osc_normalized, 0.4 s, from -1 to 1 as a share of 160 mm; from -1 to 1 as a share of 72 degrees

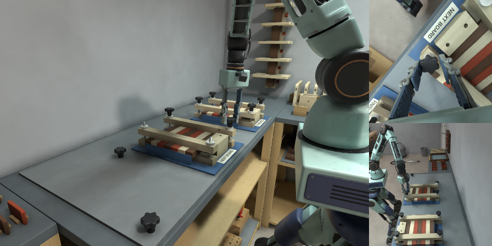R 327 -256 135, 2 2 -100, 67 74 3, 41. Base. Camera 147 590 401, 38 -87 -32, -92 -40 0

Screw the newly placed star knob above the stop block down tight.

[-0.004, -0.005, 0.002, -0.011, -0.017, 0.447, 0.28, 0.000, 0.000, 0.000]
